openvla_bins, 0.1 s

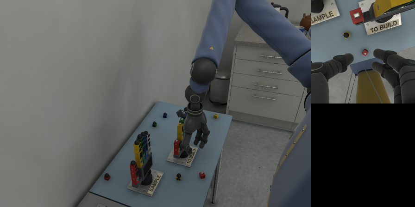R 163 182 1113, 7 83 55, 70 -44 57, 40, tips 0 -32 177, 15 31 178, -15 30 178. Base. Camera 941, -4 -83 -55

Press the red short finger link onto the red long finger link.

136 144 134 126 99 109 67 128 128 128 128 128 128 128 128 128 128 128 128
